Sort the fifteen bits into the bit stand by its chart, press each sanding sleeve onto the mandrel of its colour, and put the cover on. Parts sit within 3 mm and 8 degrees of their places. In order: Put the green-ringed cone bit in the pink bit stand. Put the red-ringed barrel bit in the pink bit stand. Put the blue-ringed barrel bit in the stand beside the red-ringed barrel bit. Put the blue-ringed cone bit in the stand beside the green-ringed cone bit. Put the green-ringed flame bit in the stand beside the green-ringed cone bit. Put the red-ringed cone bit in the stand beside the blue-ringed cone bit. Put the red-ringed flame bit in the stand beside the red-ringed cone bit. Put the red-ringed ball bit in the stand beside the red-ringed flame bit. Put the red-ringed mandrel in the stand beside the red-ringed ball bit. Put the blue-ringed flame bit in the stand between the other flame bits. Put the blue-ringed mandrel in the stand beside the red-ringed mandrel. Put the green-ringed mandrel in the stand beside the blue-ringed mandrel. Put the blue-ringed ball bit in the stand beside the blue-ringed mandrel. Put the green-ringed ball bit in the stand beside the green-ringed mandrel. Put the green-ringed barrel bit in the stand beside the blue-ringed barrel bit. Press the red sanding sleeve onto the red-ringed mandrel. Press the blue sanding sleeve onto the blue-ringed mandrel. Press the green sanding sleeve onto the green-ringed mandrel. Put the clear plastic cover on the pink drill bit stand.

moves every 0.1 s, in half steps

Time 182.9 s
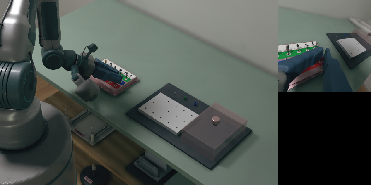C540 R486761575586550514520493402006e431635565

R502500496504500500500
R501498498509500500500
R502498496509500500500
R501498498504500500510
R501498498502500501506
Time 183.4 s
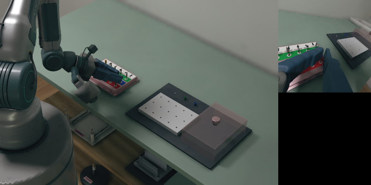C540 R487761575586549516520498402010e431635565

R501498498500500500500
hold
hold
hold
hold
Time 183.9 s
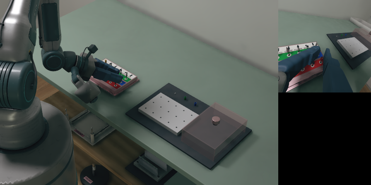C540 R487761575586549516520498402012e431635565

hold
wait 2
R500496496
R500492496
R500482496
R502470496
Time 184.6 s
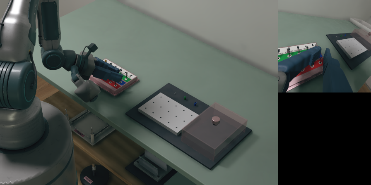C540 R487759574586549516520498402012e431634564

R502458496
R504454495500502500503
R525460489
R551472479500504500500
R579490469498508499500
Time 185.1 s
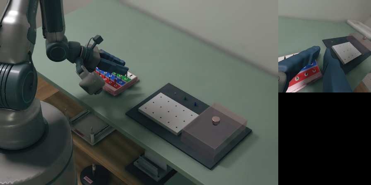C540 R494751572586549514518497402015e434624556

R594504465498510499500
R602514462498510499500
R602514462498508499500
R602514462498508499500
R602514462498510499500
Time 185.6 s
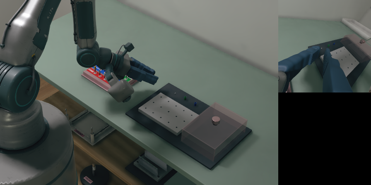C540 R520754563587549506510495401015e456628551

R600514461498510499500
R600516461498510499500
R599516463500508500500
R597518464499508502500
R584518467497508501500
